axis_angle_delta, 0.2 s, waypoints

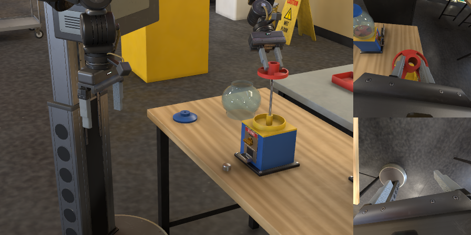R 384 -488 387, 0 0 -100, 0 -100 0, 110. L 569 158 348, 51 -60 -62, -76 -65 0, 36. Camera 1130 -1421 909, -46 79 -41, 86 50 0

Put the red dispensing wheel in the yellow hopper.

right position: 0.0 0.0 0.0
left position: 0.0 0.0 -1.0; gripper: 0.0
